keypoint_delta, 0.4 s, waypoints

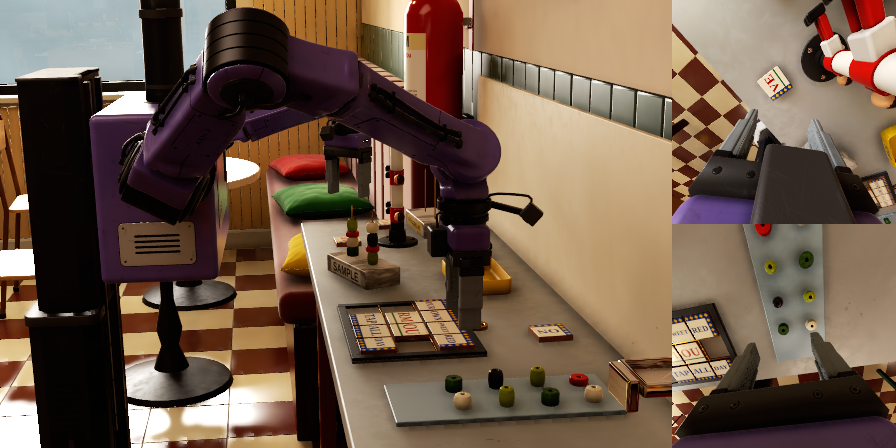R 160 413 1244, 0 100 0, 9 0 -100, 72. L 18 408 2055, 0 100 -1, 77 -1 -64, 72. Base. Camera 1296, -1 23 97, 100 2 0

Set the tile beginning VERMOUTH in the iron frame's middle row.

R500500500 L495581530522500566480499438 B500500500
